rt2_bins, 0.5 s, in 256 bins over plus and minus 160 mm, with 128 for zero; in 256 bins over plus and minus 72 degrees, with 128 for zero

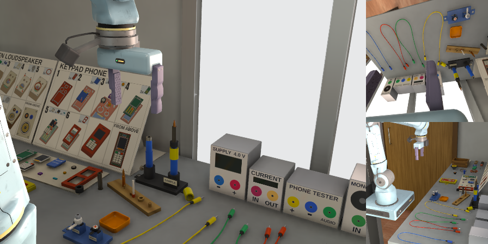R 326 45 371, 0 0 -100, 0 100 0, 72. Camera -170 -381 568, 80 48 -35, 52 -85 2

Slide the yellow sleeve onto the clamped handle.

0 143 131 125 128 131 119 0
